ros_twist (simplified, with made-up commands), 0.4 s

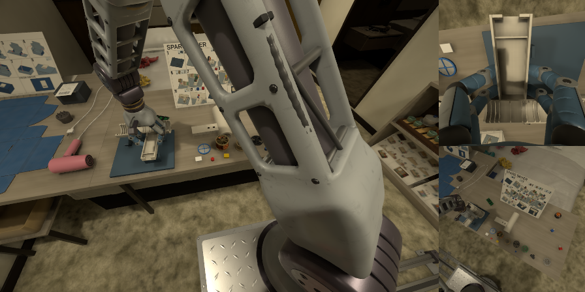R 733 341 104, 0 -2 -100, 9 100 -2, 40, tips 19 -27 146, 18 29 146, -18 29 146, -18 -27 146. Base. Camera 292 175 559, 62 -12 -78, -20 -98 0

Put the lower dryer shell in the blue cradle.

twist: {linear: {x: -0.007, y: 0.026, z: -0.047}, angular: {x: 0.01, y: 0.01, z: 0.10}}
gripper: {position: 0.026}
thumb: {thumb_x: 0.000, thumb_y: 0.000, thumb_z: 0.000}
index: {index_x: 0.000, index_y: 0.000, index_z: 0.000}
middle: {middle_x: 0.000, middle_y: 0.000, middle_z: 0.000}
ring: {ring_x: 0.000, ring_y: 0.000, ring_z: 0.000}
cmd_vel: {linear: {x: 0.000, y: 0.000}, angular: {z: 0.000}}
